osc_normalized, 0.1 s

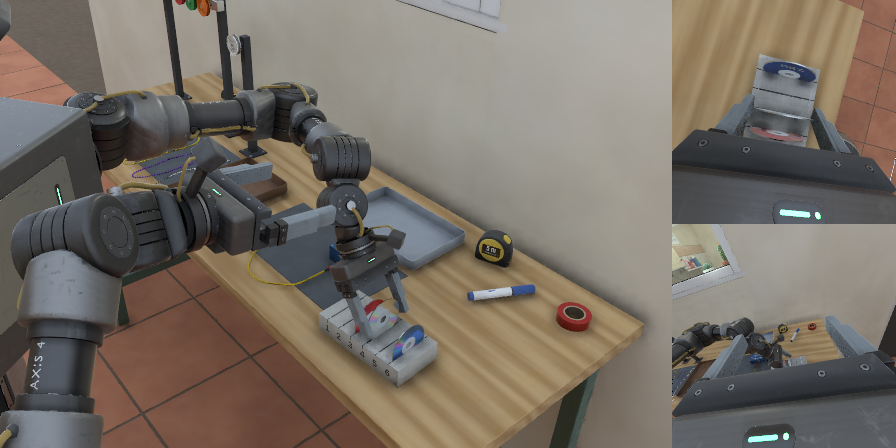R 487 64 446, 52 84 -16, 85 -53 -5, 110. L 556 296 76, 45 -26 -85, -50 -87 0, 79. Camera 743 -579 864, -25 79 -56, 95 30 0

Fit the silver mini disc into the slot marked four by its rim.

[0.000, 0.000, 0.000, 0.000, 0.000, 0.000, -1.00, 0.002, -0.001, -0.014, 0.000, 0.000, 0.000, -0.37]
